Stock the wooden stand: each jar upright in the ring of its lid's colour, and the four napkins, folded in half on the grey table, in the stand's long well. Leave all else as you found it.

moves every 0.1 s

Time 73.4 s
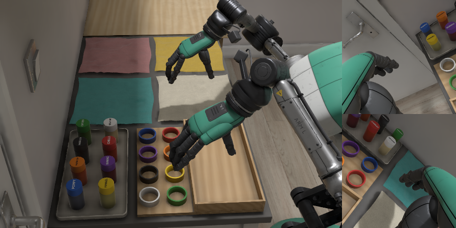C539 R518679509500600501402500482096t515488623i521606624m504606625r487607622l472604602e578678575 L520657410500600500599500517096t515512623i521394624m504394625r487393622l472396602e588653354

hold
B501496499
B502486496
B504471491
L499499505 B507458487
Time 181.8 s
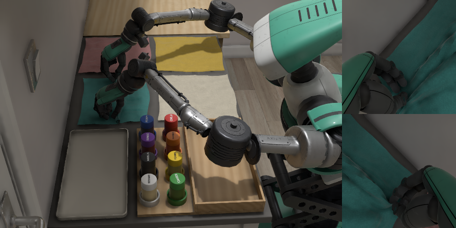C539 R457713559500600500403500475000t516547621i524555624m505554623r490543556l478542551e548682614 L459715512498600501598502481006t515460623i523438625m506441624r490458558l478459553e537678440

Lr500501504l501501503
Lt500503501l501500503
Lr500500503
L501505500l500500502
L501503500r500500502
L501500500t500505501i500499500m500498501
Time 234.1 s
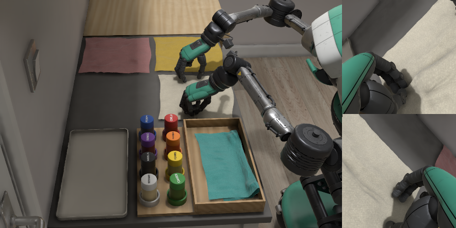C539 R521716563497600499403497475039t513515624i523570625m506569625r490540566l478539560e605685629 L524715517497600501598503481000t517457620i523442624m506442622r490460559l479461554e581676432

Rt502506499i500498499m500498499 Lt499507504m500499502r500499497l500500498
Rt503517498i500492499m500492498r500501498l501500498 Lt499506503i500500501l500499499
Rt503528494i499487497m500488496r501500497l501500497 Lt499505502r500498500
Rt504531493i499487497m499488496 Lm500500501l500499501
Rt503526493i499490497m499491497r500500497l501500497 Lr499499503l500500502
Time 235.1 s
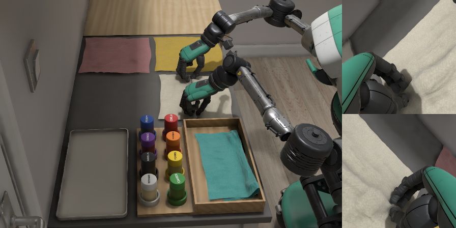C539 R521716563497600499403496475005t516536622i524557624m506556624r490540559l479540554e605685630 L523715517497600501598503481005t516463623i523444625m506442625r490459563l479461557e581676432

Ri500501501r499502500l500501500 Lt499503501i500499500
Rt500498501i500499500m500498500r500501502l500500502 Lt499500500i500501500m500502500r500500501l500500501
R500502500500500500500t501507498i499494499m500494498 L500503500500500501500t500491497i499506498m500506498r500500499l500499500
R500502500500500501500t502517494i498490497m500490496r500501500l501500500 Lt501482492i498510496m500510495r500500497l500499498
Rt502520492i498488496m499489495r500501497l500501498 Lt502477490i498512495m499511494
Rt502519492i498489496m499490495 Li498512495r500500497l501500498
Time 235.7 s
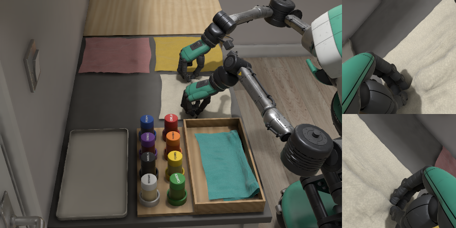C539 R521716563495600499403495475000t516539622i523553624m506553623r490542560l479540554e605685630 L523715517496600501598505481000t516459622i523445624m506447623r490459561l479460556e581676432

Rm499489495l500501498 Lr500500497l500499498
Rt502520492i497489496r499501498l500501498 Lt502479491m500508496l500499498
Rm499489495 Lr500499497l500500498
Rt502521491i497488495m499489495r499501498 Li497513495m501509496l500499498
Rt503522491i498487495m499488495l500500499 Lt502479490m500509496l500499498
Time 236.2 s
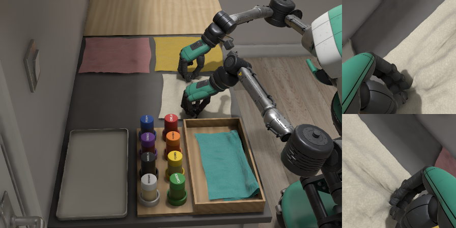C539 R521716563495600499403495475000t515539622i522552625m505551624r490543557l478542551e606685630 L523715517495600501598505481000t516459622i524445625m506447623r490459557l478459553e581676432

Li497514495r499499499
Rm500488494 Lt502478490m499509496
Rt503523490i497487494 Lr499499499l500500499
Li497514494m500510495r500499499
Rt503524490i496486495m499489494 Lt502477489
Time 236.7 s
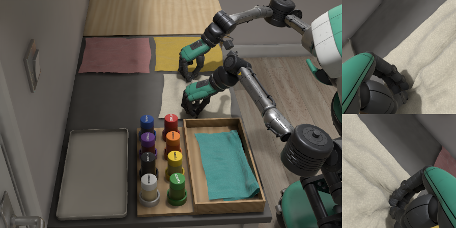C539 R521716563495600499403495475000t516539623i524551625m507549624r489543556l478542551e606685630 L523715517495600501598505481000t516459623i524446625m506448623r490458556l478458551e581676432

R500501500 L500500500t502476489
R500498500i497486494m498488494 L500498500
R499495501t503525489i498486493 L499494500i496514494
R499491501 L499490500
R499489500i494488495m498487493 L499488500
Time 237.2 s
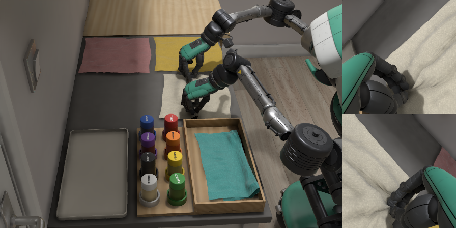C539 R521714563496600499403496475000t516540623i526549625m507549625r489543556l478542551e605684630 L523713517496600501598504481000t517459623i524446625m507449623r490457556l478458551e581675432

R499489500t502525489 L499489500i496515494
R499490500 L499490500
R499490500t503526488i497485493 L499490499
R499491500 L499491499m498510495
R499493501m498487492 L500493499
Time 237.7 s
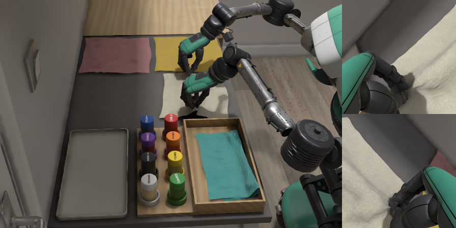C539 R520709563496600499403495475000t516540624i522550625m506548625r489543556l478542551e604683629 L522708517496600501598504481000t516459623i523446626m507449623r490457556l478458551e581674433

L500496499
R500499500
hold
hold
R499497501 L500497500
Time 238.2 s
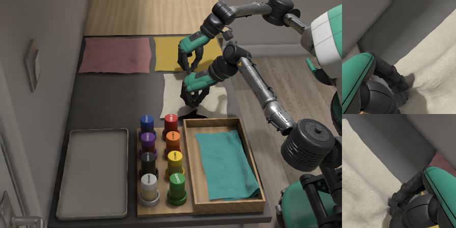C539 R520708563496600499403496475000t516540624i523549625m507548625r489543556l478542551e604683628 L522706517496600501598504481000t516459623i523446626m507449624r490457556l478458551e581673433

R498493501 L499493500
R498491500 L498491500
R497490500 L497490499
R496489500 L496489499e501493503
R496488500 L496488500e502491503
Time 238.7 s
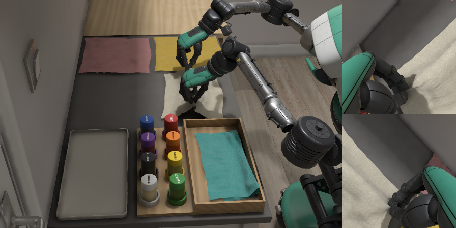C539 R518703563496600499403495475000t516540624i523549625m507548625r489543556l478542551e602681627 L521702517496600501598504481000t516459623i523446626m507449624r490457556l478458551e582671434

R496487501 L496487500e501493504
R495486500 L496486499
R495486500 L495486499
R495486500 L495486499
R495486501 L496486499
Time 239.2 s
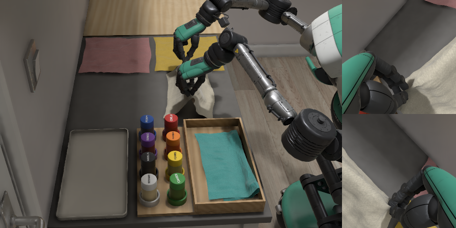C539 R515696563496600499403496475000t516540624i523549625m507548625r489543556l478542551e599679625 L518695517496600501598504481000t516459623i523446626m507449624r490457556l478458551e582668436

R495486500 L496486499
R495487500 L496488499
R495488500 L495489499
R496490501 L496489500
R497490501 L497490500
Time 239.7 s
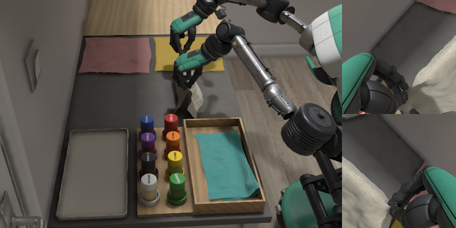C539 R513690563496600499403496475000t516540624i523549625m507548625r489543556l478542551e597676622 L516689517496600501598504481000t516459623i523446626m507449624r490457556l478458551e582666439

R497491501 L497491499
R497493500 L497493499
L498496499
hold
hold
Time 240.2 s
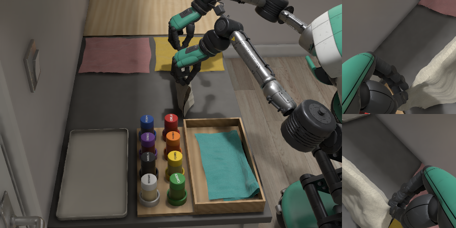C539 R511687563496600499403496475000t516540624i523549625m507548625r489543556l478542551e595675621 L515686516496600501598504481000t516459623i523446626m507449624r490457556l478458551e582665440

hold
hold
hold
hold
hold
